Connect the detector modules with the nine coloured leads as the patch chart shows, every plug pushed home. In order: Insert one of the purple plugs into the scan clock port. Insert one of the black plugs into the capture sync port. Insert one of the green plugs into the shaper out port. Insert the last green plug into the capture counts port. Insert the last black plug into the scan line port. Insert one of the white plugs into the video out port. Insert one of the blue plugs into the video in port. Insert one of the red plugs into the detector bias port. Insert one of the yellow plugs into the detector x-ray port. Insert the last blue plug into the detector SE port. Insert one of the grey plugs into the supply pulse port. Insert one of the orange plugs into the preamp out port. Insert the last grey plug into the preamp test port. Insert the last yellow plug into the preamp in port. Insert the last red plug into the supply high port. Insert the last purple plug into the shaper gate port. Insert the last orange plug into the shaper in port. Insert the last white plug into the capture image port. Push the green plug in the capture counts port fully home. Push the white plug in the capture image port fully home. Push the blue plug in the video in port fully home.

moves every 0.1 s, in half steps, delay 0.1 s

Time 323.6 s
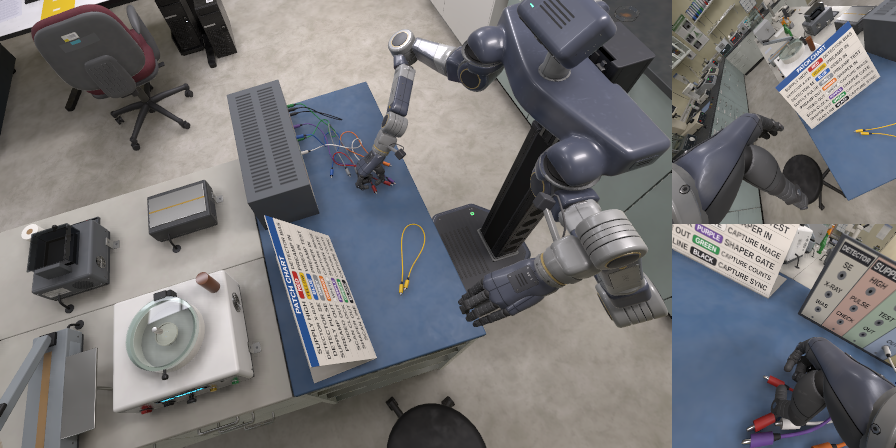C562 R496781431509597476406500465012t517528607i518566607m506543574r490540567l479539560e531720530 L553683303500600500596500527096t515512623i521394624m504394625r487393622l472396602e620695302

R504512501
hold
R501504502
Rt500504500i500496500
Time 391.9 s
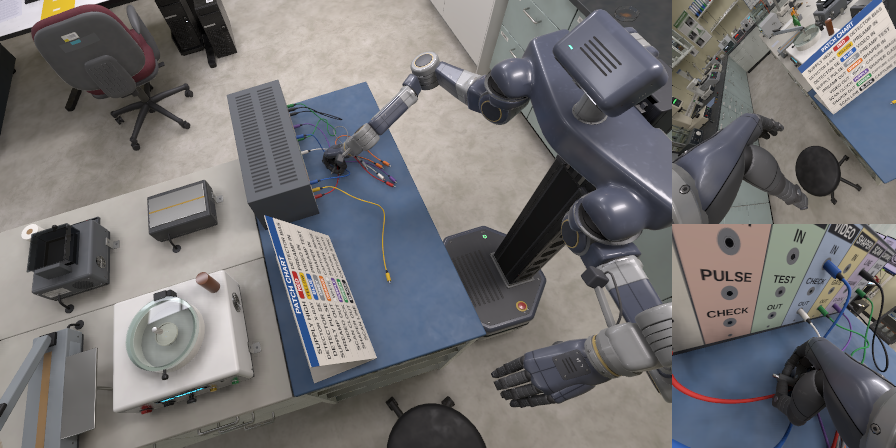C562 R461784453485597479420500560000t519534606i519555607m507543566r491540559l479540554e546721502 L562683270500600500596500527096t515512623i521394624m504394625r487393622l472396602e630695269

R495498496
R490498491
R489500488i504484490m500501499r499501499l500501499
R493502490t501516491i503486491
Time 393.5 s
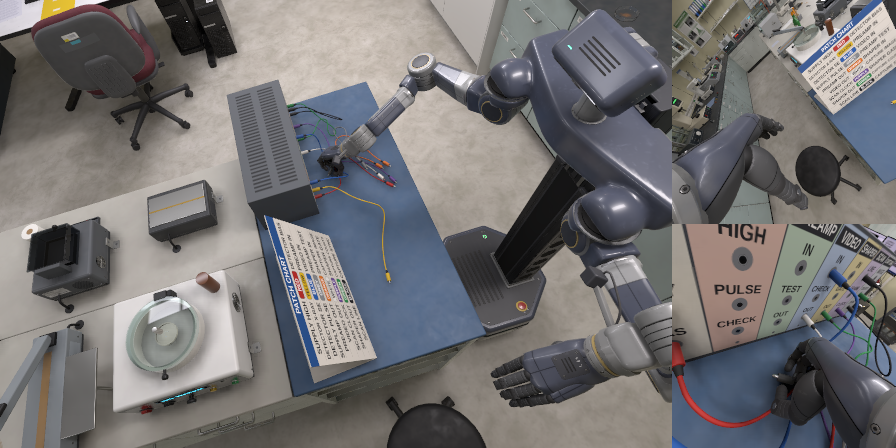C562 R458782451485597479420500559010t517529606i518565607m506543573r490540564l478539559e544720500 L562683270500600500596500527096t515512623i521394624m504394625r487393622l472396602e630695269

R514458516t500498501m500500502l500500501
R515462519r500500502
R512474516t500498500i500501500r500500501
R507484510
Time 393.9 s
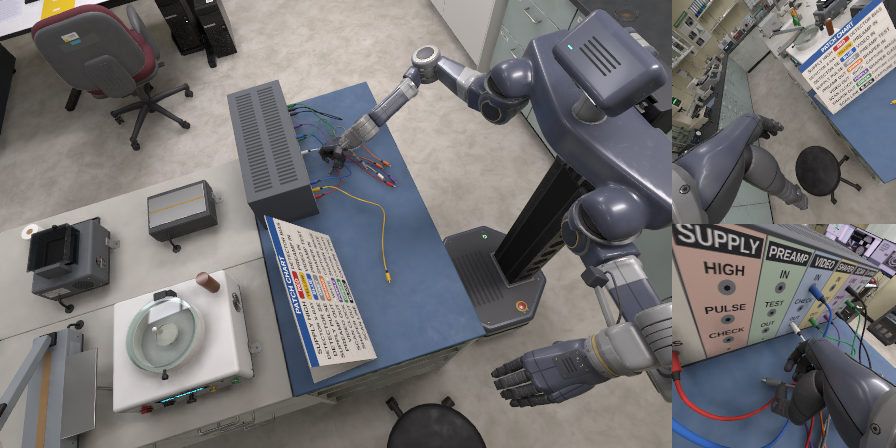C562 R461774454485597480420500560011t518529606i518566608m506543574r490540566l478539559e546715504 L562683270500600500596500527096t515512623i521394624m504394625r487393622l472396602e630695269

hold
hold
R502498501
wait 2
R496520501
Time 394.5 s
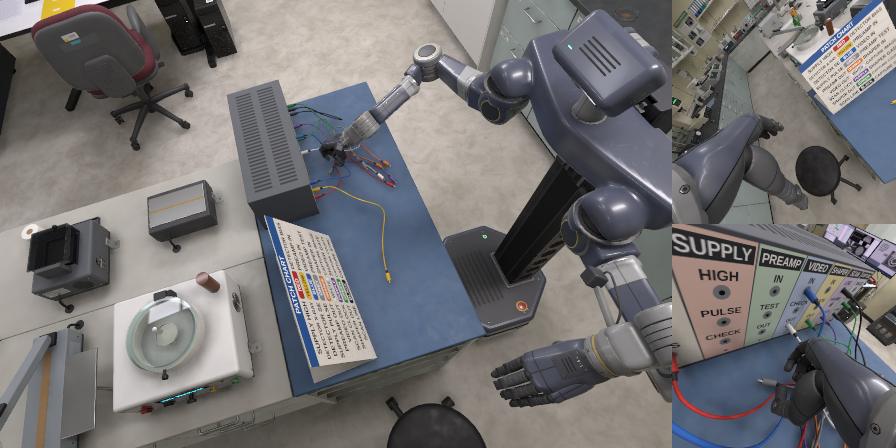C562 R461772455485597479420500560011t518528606i518566608m506543574r490540566l478539559e547714505 L562683270500600500596500527096t515512623i521394624m504394625r487393622l472396602e630695269

R489542501500502500500e491518489
R490548497e489522487
R493542496499502502500e491522487
R499532496
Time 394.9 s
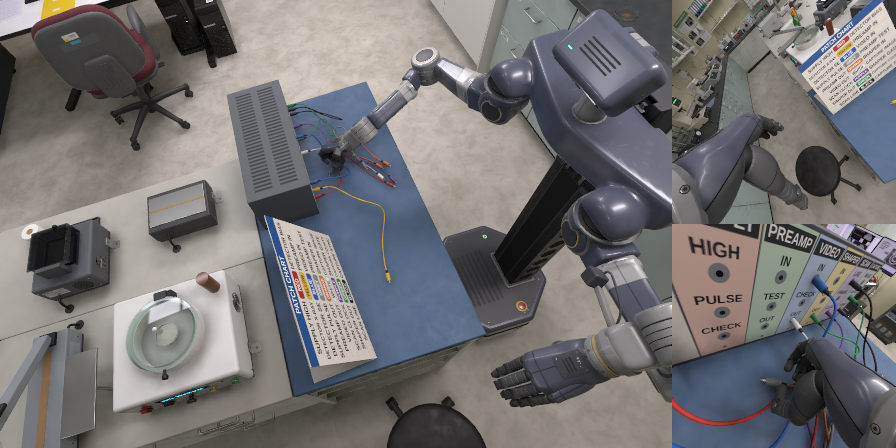C562 R459779455485597480420500560011t518528606i518566608m506543574r490540566l478539559e546718503 L562683270500600500596500527096t515512623i521394624m504394625r487393622l472396602e630695269

R503518497
R504510499
hold
R502504501
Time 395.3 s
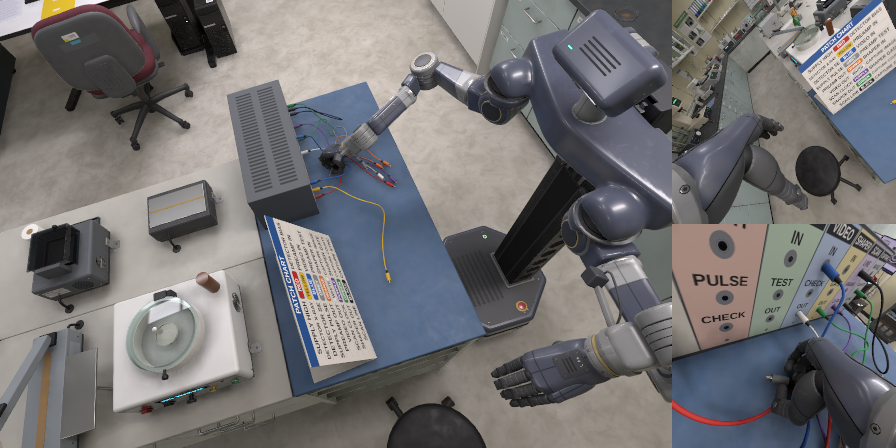C562 R459784454484597480420499561011t517529606i518566608m506543574r490540566l478539559e546720502 L562683270500600500596500527096t515512623i521394624m504394625r487393622l472396602e630695269

Rt500503500i500496500
Rt500504500i500495500
hold
Ri501495500
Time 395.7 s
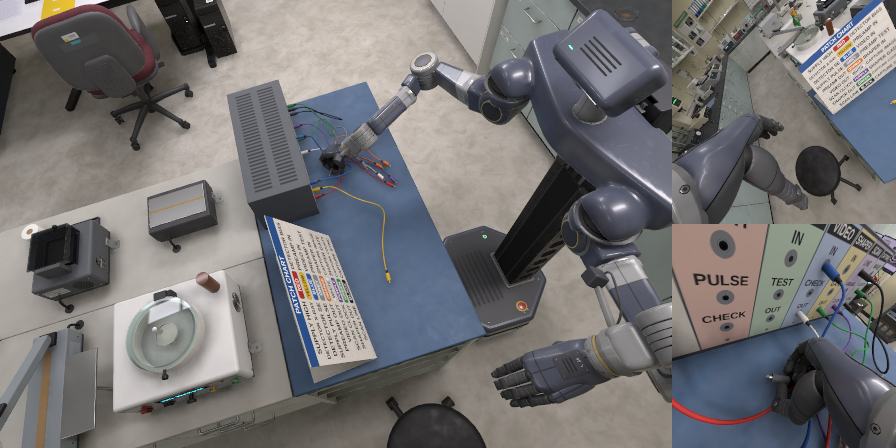C562 R459784454484597479420500561007t518531606i518562608m506543574r490540566l478539559e546720502 L562683270500600500596500527096t515512623i521394624m504394625r487393622l472396602e630695269

Rt500503500i501495500
Ri501495500
Rt500503500i500495500
Rt500502499i500497498
Rt501510496i502490495m500500498r500500498l501500498
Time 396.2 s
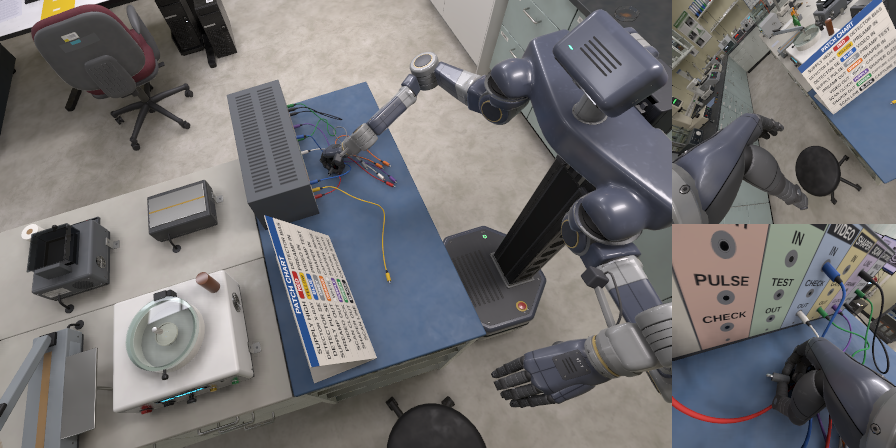C562 R459784454484597480420500561003t518533606i519557608m506543574r490540566l478539559e546720502 L562683270500600500596500527096t515512623i521394624m504394625r487393622l472396602e630695269

Rt502517491i504485490m500500497r500500497
Rt502518490i503483489m500500497l501500497
Rt502518490m500500497r500500497
Rm500500497r500500497l500500498
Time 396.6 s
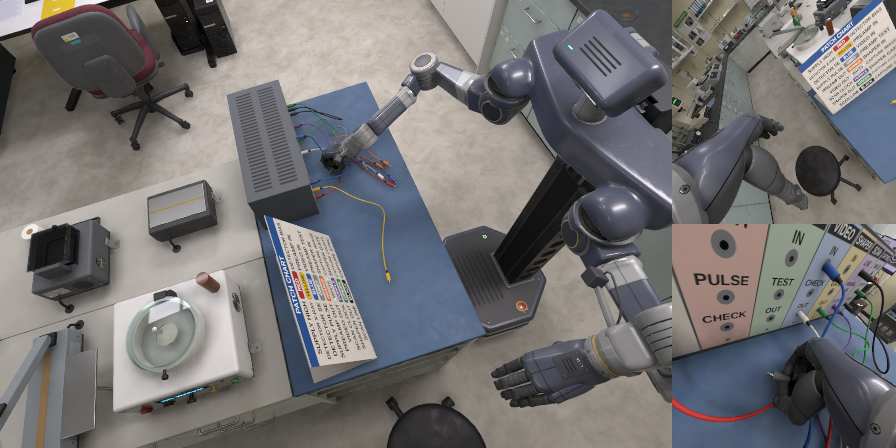C562 R459784454484597480420500561000t518534606i519555607m506543571r490540564l479539557e546721502 L562683270500600500596500527096t515512623i521394624m504394625r487393622l472396602e630695269

Ri503484490m500500497r500500497l500500498
Rt501518490m500500497r500500497l500501498
hold
Rm500500497r500501497l500501498
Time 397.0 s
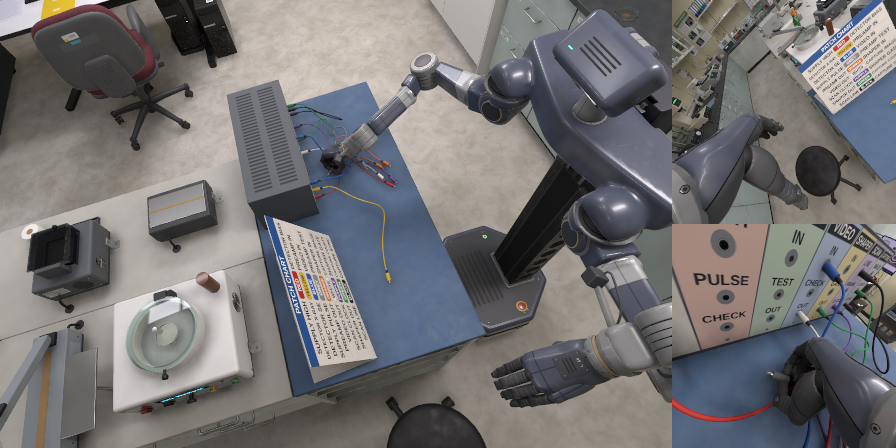C562 R459784454484597480420499561000t518535606i519555607m506543568r490540561l479540555e546720502 L562683270500600500596500527096t515512623i521394624m504394625r487393622l472396602e630695269

hold
R501496502i504483489m500500497r500501497l500501498
R501486502
R508468502m500501498r499501498l500501498
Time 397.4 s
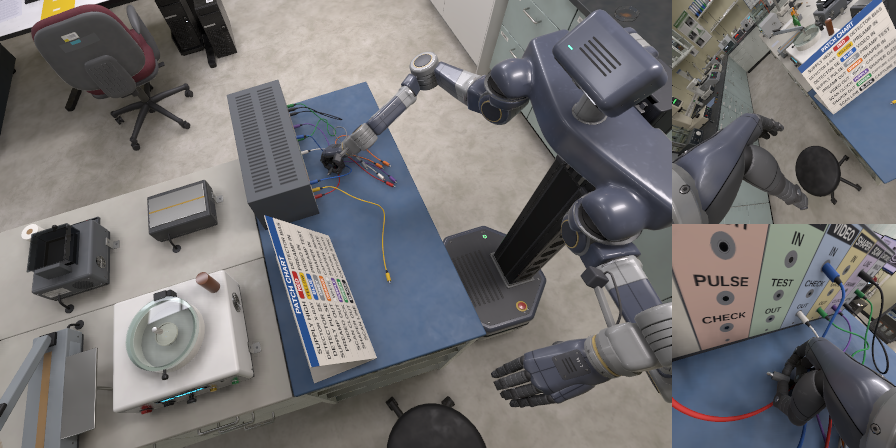C562 R459783454484597480420500561000t518535606i519555607m506543564r490541557l478541552e545720502 L562683270500600500596500527096t515512623i521394624m504394625r487393622l472396602e630695269

R518450503498502499500t502514493i503487493
R540442507499506498500t501509496i502491496m500501499e519470522
R563444512499510498500m500501499r500501499e531468530
R576452509495518495500t501512494i502489493e530476525
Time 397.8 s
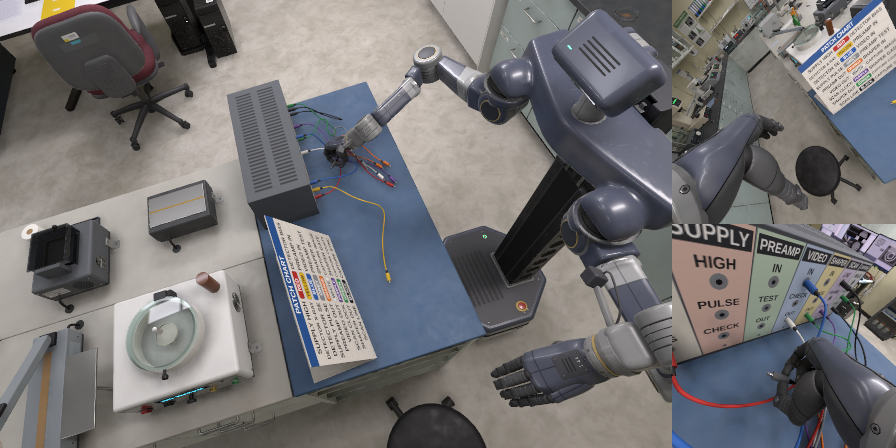C562 R465773455484597479422501563001t518534606i519556608m506545563r490542556l478542551e548716505 L562683270500600500596500527096t515512623i521394624m504394625r487393622l472396602e630695269

R579460501494528492500t501514493i501487492e517486513
R562470488490540491500t502516491i501485490e490496493
R536478475487552488500t503517490i499484489m500500501e463504477
R504484464485554487500t504519489i502482488e438508455
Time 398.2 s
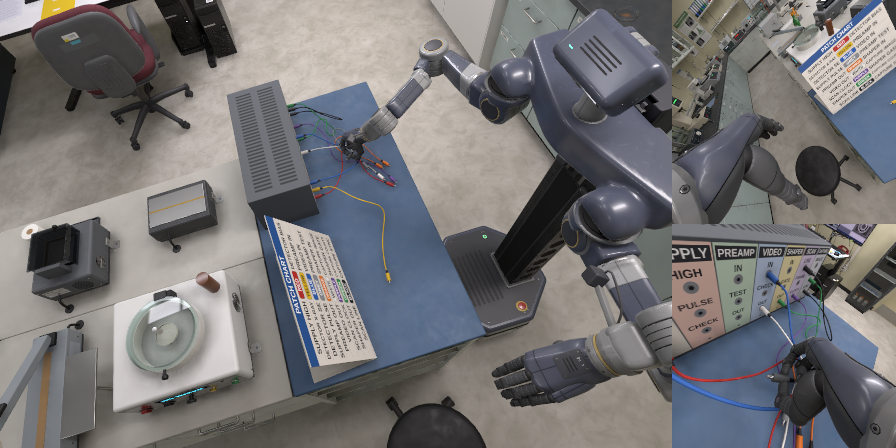C562 R479765454484596477441509580000t516535606i520555608m506545562r490543555l478542550e552713508 L562682270500600500596500527096t515512623i521394624m504394625r487393622l472396602e630695269

R477488458486548490500e432512446
R454492458489536495500t503516491i503484490e434508440
R440496462492524498500t503515492i503485491e442500442
R447496473496512499500t503517490i504484489e455496452
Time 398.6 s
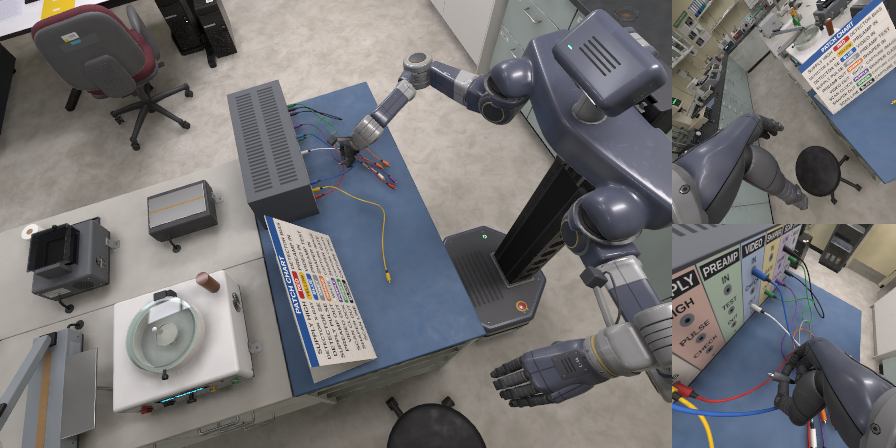C562 R472763445481595474470520593000t517535606i519555608m506545563r490543555l478542550e538715497 L562683270500600500596500527096t515512623i521394624m504394625r487393622l472396602e630695269

R463496483t503519489i504482488e473496470
R481496493e486496484
R494498498500500500500t502514492i503486491m500500499r500501500e495498495
Rt502510496i502490495e497496497
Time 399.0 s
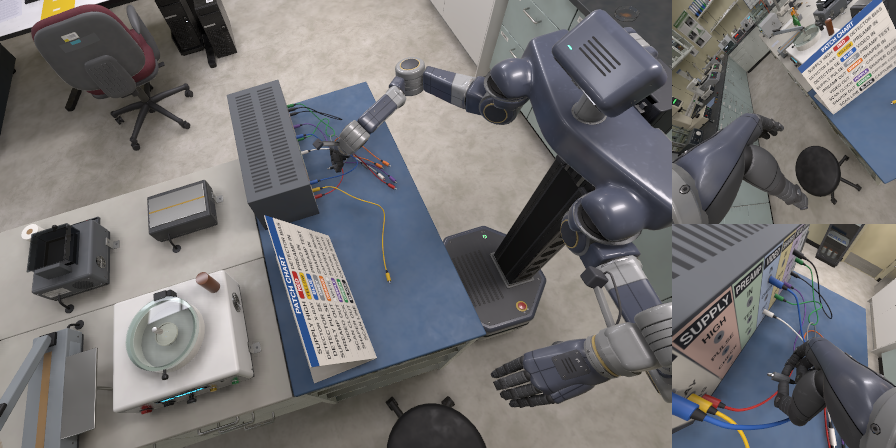C562 R465762442481595473473521594000t517535606i519555608m506545563r490543555l478542550e532714490 L562683270500600500596500527096t515512623i521394624m504394625r487393622l472396602e630695269

Rt502509496i502491495
hold
hold
hold
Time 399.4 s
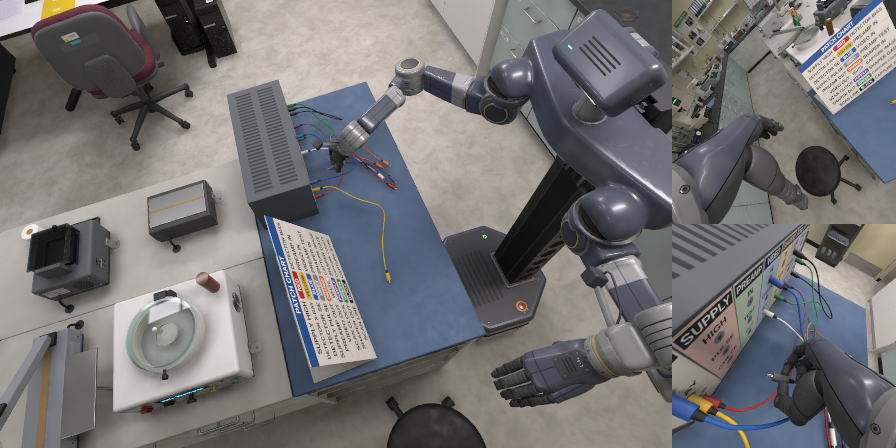C562 R465762442481595473473521594001t517534607i520555609m506545562r490543556l478542550e531713490 L562683270500600500596500527096t515512623i521394624m504394625r487393622l472396602e630695269

hold
hold
hold
hold
hold
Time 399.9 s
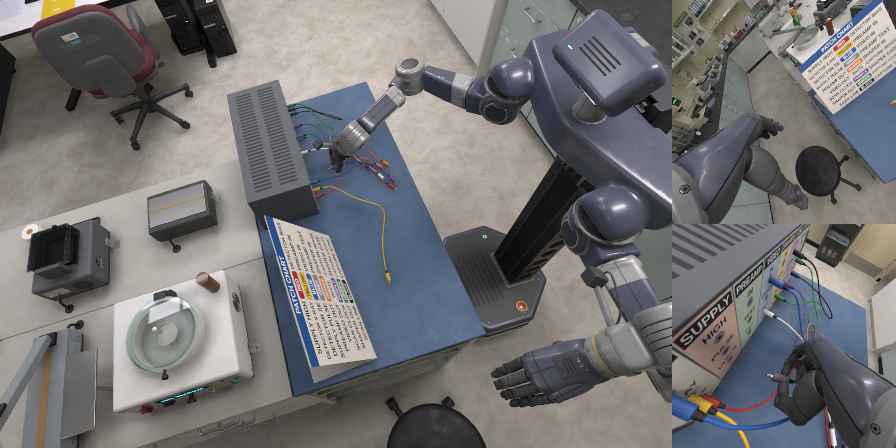C562 R465762442481595473473521594001t517534607i520555609m506545562r490543556l478542550e532713490 L562683270500600500596500527096t515512623i521394624m504394625r487393622l472396602e630695269

hold
R510490501
R521480500500498500500
R537466496502494501500
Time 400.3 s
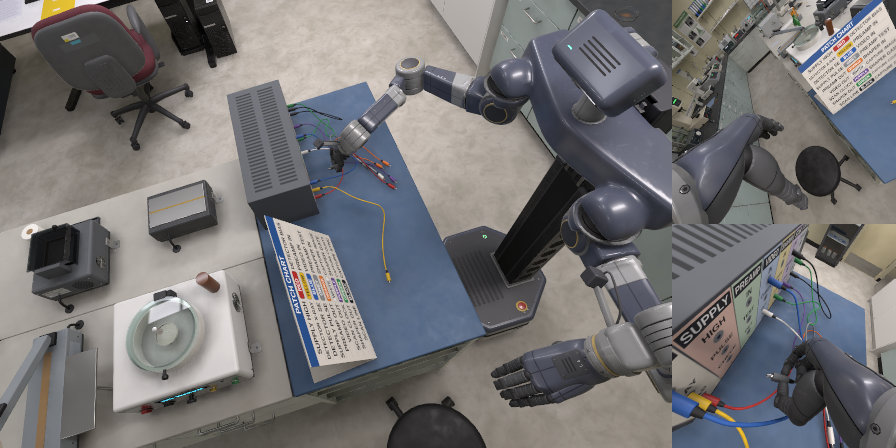C562 R466761442481595473473521594001t517534607i520555609m506545562r490543556l478542550e532713490 L562683270500600500596500527096t515512623i521394624m504394625r487393622l472396602e630695269

R550458491502490501500
R565460483503484503500
R573470471505476504500t502512494i501489493m500500501e510470515
R569484447509462505500t503514493i502487492e498452506
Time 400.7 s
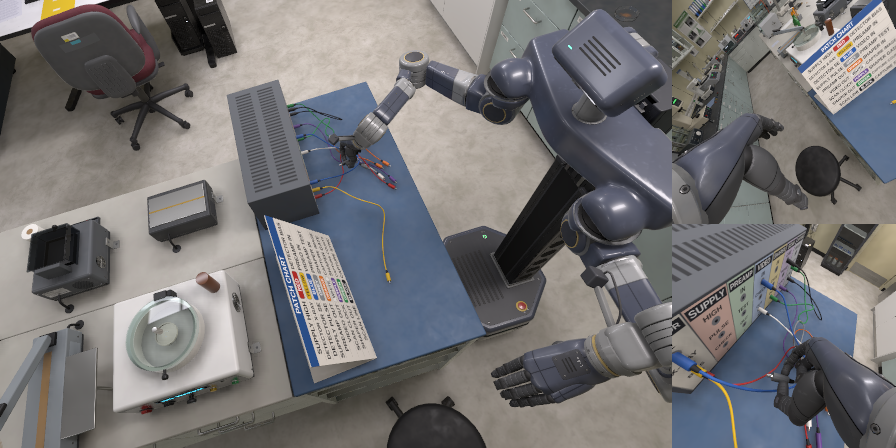C562 R478753438482595474463518591001t517534607i520555609m506545562r490543556l478542550e534711494 L562683270500600500596500527096t515512623i521394624m504394625r487393622l472396602e630695269

R559498423513450506500t502516491i501486490e482464484
R545516409512446508500t503514492i501487491e469490462
R529530404510446509500t503510495i502491495m500500499e466504453
R513552410508450508500e468520451
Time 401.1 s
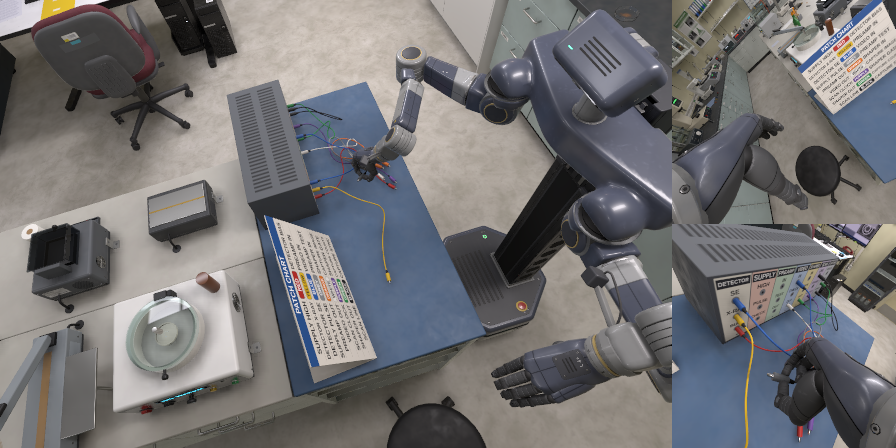C562 R489755421486596477432508572001t517535606i519555608m506545563r490543556l478542550e531704491 L562683270500600500596500527096t515512623i521394624m504394625r487393622l472396602e630695269

R497568422506460508500e475542457
R484576437502472507500t502512494i501489493e481548457
R475578449501482504500t502513493i501487492m500500501e484544460
R474568461501490502500t503515492i502486491e486532463
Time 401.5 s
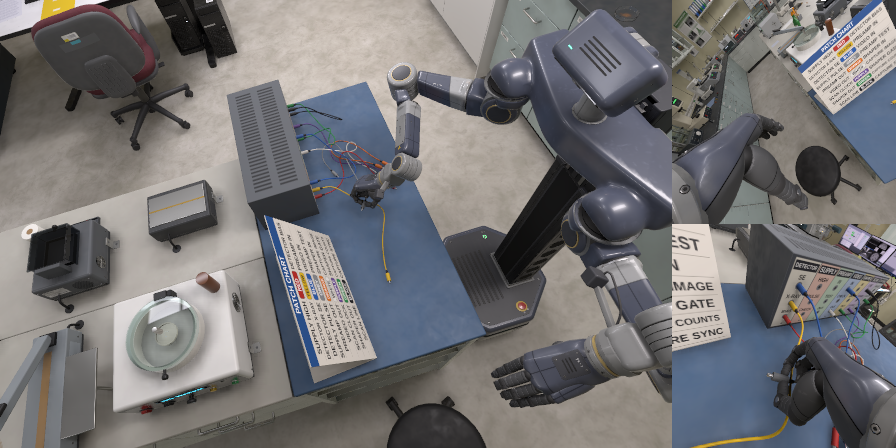C562 R488770405488597477414501551001t517535607i519555608m506545562r490543556l478542550e525711481 L562683270500600500596500527096t515512623i521394624m504394625r487393622l472396602e630695269

R481554472499496502500t503517490i504484489
R488540484t503519489i504483488
R494532492i504482488
R497522497t502515492i503486491
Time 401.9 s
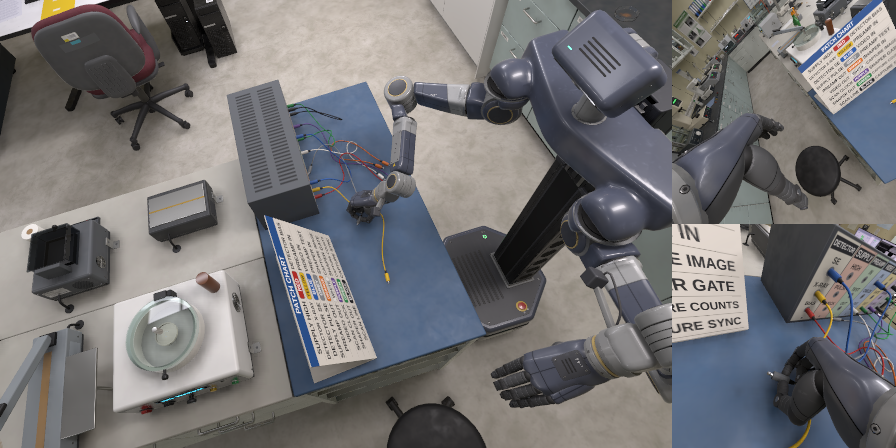C562 R484781399488597477413500548000t518535606i519555608m506545563r490543556l478542550e523717475 L562683270500600500596500527096t515512623i521394624m504394625r487393622l472396602e630695269

R500512500t501511495i502490494m500500499r500500499
R502504501t501509496i502491495
hold
hold
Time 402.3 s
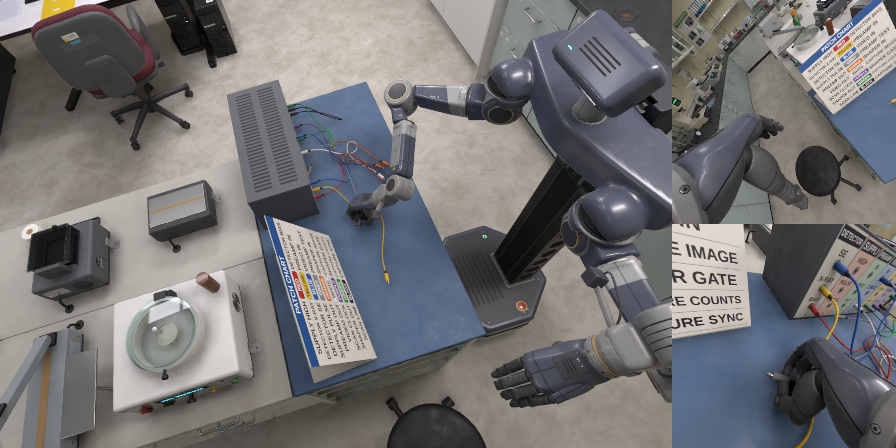C562 R484783398487596477413500549001t517535607i519556609m506545562r490543555l478542550e523720473 L562683270500600500596500527096t515512623i521394624m504394625r487393622l472396602e630695269

hold
R499500502
hold
hold
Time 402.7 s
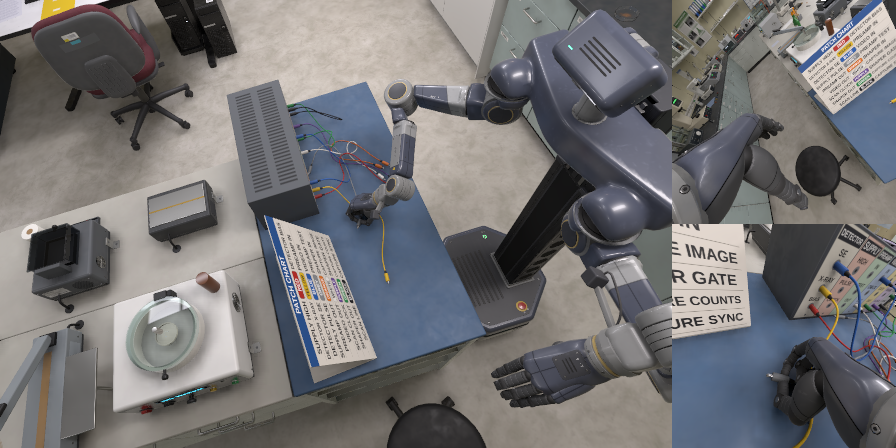C562 R484783398487596477413500549001t517535607i520555609m506545562r490543555l478542550e523720473 L562683270500600500596500527096t515512623i521394624m504394625r487393622l472396602e630695269

R501502504
hold
R501500502t502511494i501490494m500500501r500500501
Rt502513493i501488493
Rt501508496i499492495
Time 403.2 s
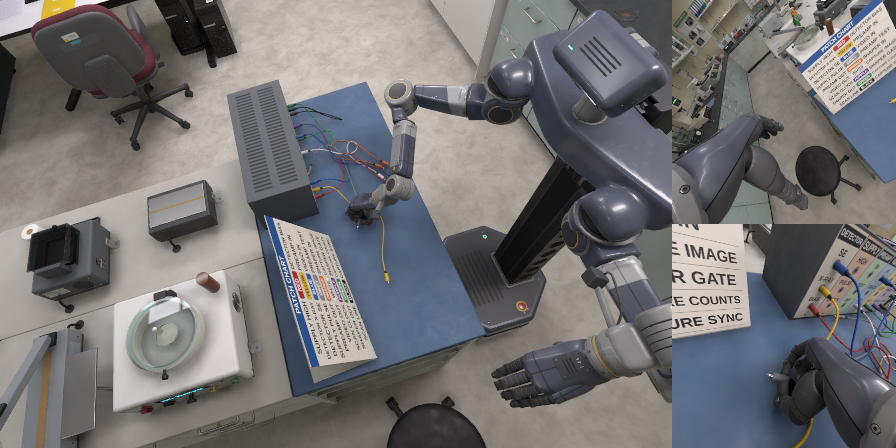C562 R484784399487596477413500549001t517535607i521555609m506545562r490543555l478542550e523720474 L562683270500600500596500527096t515512623i521394624m504394625r487393622l472396602e630695269

Rt500501499i498499499m500500499r500500499
Rt500499500i500501500m500500499
Rt500497500i501502500
Rt500496500i500503500
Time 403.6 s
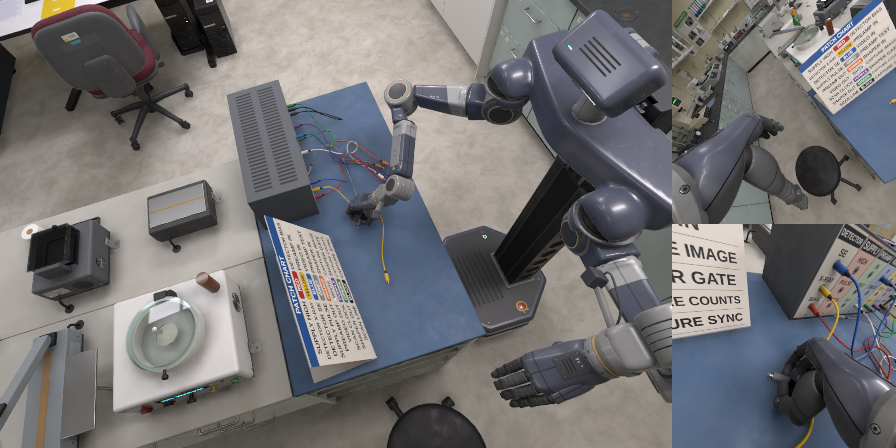C562 R483784399487596477413500549002t517534607i519557609m506545562r490543555l478542550e523720474 L562683270500600500596500527096t515512623i521394624m504394625r487393622l472396602e630695269

Rt500493500i500508500m500499502r500499501l500499501
Rt500493499i499512499m500499506r500498504l501497503
Rt500492500i498511499r500498507l500499504
Rt500496500i498504499m500500506l501498504
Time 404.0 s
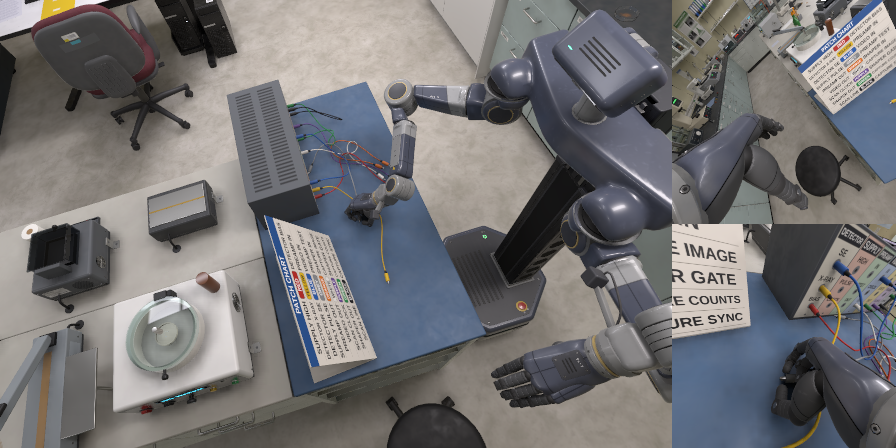C562 R484784399487596477413500549012t517527606i519565608m506544564r490542557l478541551e523720474 L562683270500600500596500527096t515512623i521394624m504394625r487393622l472396602e630695269

Rt500501501i499499500m500500506l500499505
Rm500500506r500500502
Rt500503499r500500502l500500503
Rt500502499m500500502
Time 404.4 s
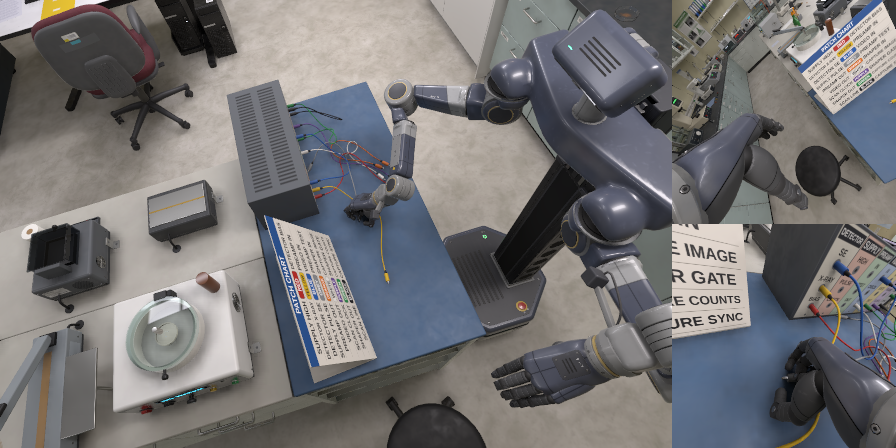C562 R484784399487596477413500549016t517524607i517568608m506544572r490541562l478539557e523720474 L562683270500600500596500527096t515512623i521394624m504394625r487393622l472396602e630695269

Rr500500502l501500502
R501496502i500499500r500499502
R503484505t501504499i501495498m500500499r500500501l500501500
R506466510t501509497i502490496m500500497r500500497l500500498e498476508
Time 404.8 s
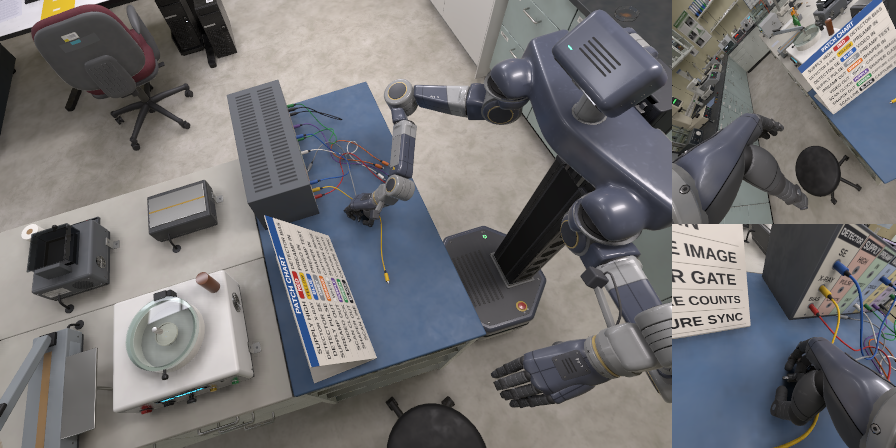C562 R484783399487596477413500549014t517527606i517568608m506544574r490540565l479539559e523720474 L562683270500600500596500527096t515512623i521394624m504394625r487393622l472396602e630695269

R508448515t501512496i502487495l501500497
R510442515t500498502i499503502m500500502r500500502l500500501
R509452513m500500502r500500502l500500502
R504470509m500500502
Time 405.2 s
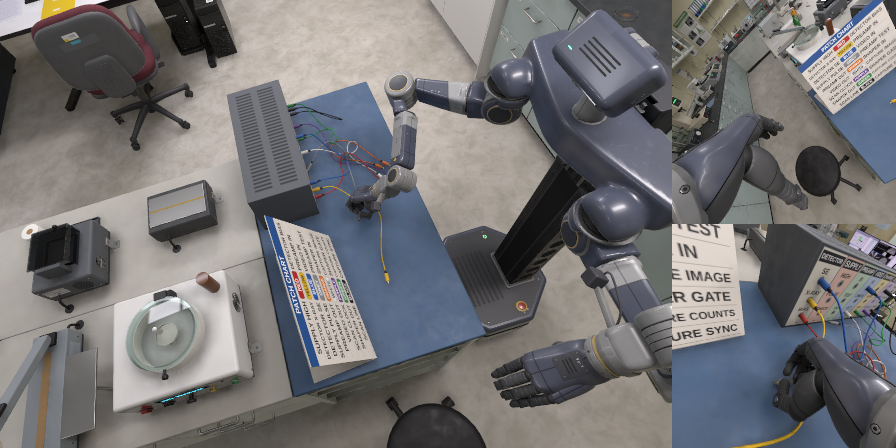C562 R485774401487596477413500549000t518536603i519558604m506543572r490540563l479539558e524714477 L562683270500600500596500527096t515512623i521394624m504394625r487393622l472396602e630695269

R503488505m500500501r500500501
R501496502
hold
hold
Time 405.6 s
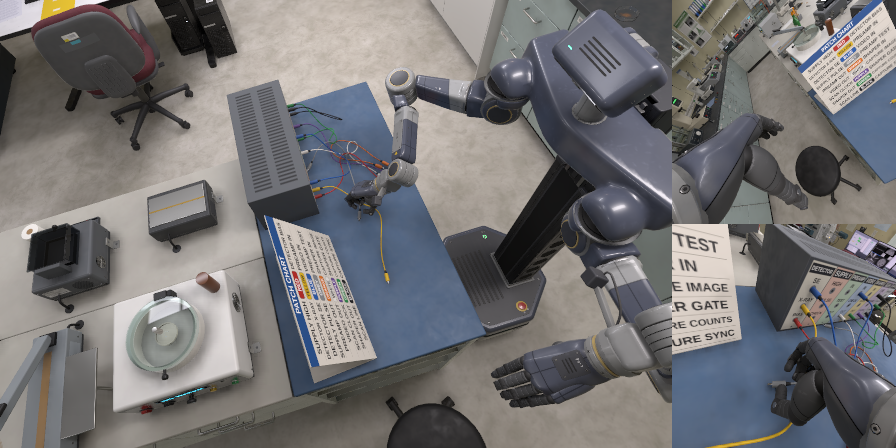C562 R485770402487596477413500549011t518528607i517566608m506543574r490540566l479539560e524713478 L562683270500600500596500527096t515512623i521394624m504394625r487393622l472396602e630695269

R499500510500490500500e506490514
R496500520500476500500e519484536
R495500532500462500500e535484560
R494500538499454502500e546480571
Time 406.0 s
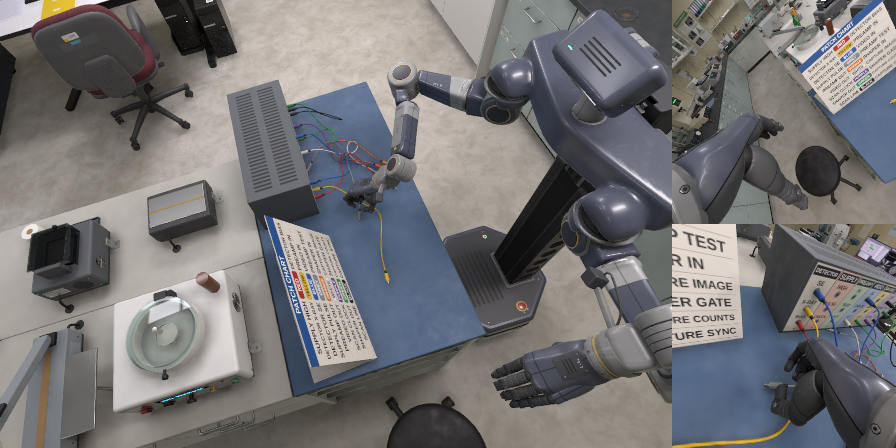C562 R485770404490597476407500537011t518528607i517566608m506543574r490540566l479539560e526711482 L562683269500600500596500527096t515512623i521394624m504394625r487393622l472396602e630695269

R495500534499460502500
R495498524500472500500
R499498512500486500500
hold
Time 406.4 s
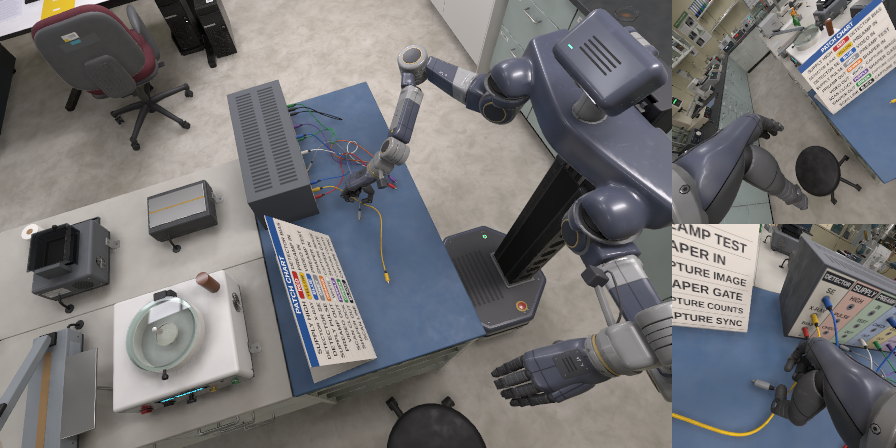C562 R484770410496597475401500512011t518528607i517566608m506543574r490540566l479539560e534707494 L562683270500600500596500527096t515512623i521394624m504394625r487393622l472396602e630695269

R502500501498498499500
hold
hold
R502512494511502499500
